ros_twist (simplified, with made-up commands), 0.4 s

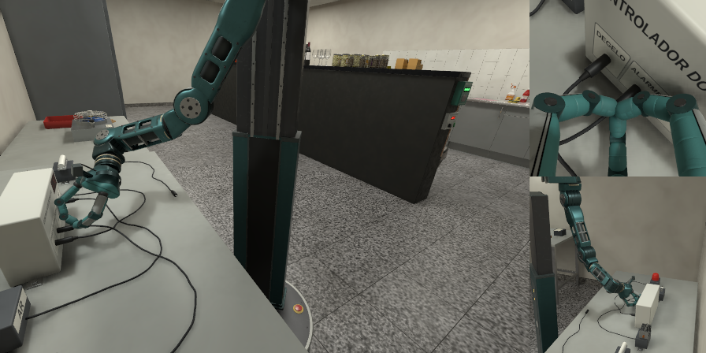R 362 -363 50, 69 -17 -70, -37 -92 -14, 0, tips 0 -9 138, 5 3 134, -9 5 138. Base. Camera 749 168 421, -90 -18 -41, -21 98 5

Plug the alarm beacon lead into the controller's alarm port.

twist: {linear: {x: -0.010, y: 0.005, z: 0.002}, angular: {x: 0.00, y: 0.00, z: 0.00}}
gripper: {position: 0.000}
thumb: {thumb_x: 0.000, thumb_y: -0.051, thumb_z: 0.028}
index: {index_x: 0.050, index_y: 0.030, index_z: 0.037}
middle: {middle_x: -0.057, middle_y: 0.031, middle_z: 0.044}
cmd_vel: {linear: {x: 0.000, y: 0.000}, angular: {z: 0.000}}
